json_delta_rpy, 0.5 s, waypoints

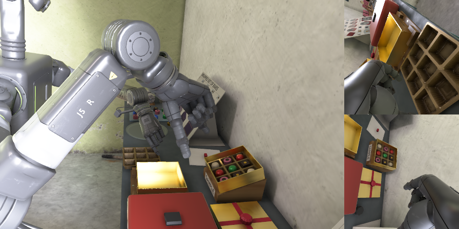R 500 -422 327, 44 -29 -85, 56 83 0, 72, tips 15 -12 123, 16 105 124, 6 44 75, -10 40 66, -21 39 60. L 488 64 47, 46 1 -89, -1 100 0, 45, tips 15 -6 125, 15 -88 126, 6 -44 74, -10 -40 66, -22 -39 60. Base. Camera 362 -855 542, 18 92 -35, 98 -16 8

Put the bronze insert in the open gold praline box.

{"right": {"position": {"x": -0.4, "y": -0.1, "z": 0.2}, "thumb": {"thumb_x": -0.2, "thumb_y": 0.3, "thumb_z": 0.1}, "index": {"index_x": 0.1, "index_y": 0.2, "index_z": 0.4}, "middle": {"middle_x": -0.1, "middle_y": -0.7, "middle_z": 0.3}, "ring": {"ring_x": -0.1, "ring_y": 0.1, "ring_z": -0.2}, "little": {"little_x": -0.6, "little_y": 0.2, "little_z": 0.6}}, "left": {"position": {"x": -61.2, "y": -20.4, "z": 4.1}, "rotation": {"roll": 0.0, "pitch": 0.3, "yaw": 1.2}, "grip": 0.46, "thumb": {"thumb_x": 0.0, "thumb_y": 0.1, "thumb_z": 0.0}, "index": {"index_x": 0.0, "index_y": -0.1, "index_z": 0.0}, "middle": {"middle_x": 0.3, "middle_y": 0.0, "middle_z": -0.1}, "ring": {"ring_x": 0.0, "ring_y": -0.1, "ring_z": 0.4}, "little": {"little_x": 0.4, "little_y": 0.0, "little_z": 0.2}}, "base": {"forward": 0.0, "left": -0.1, "turn_left": 0.0}}
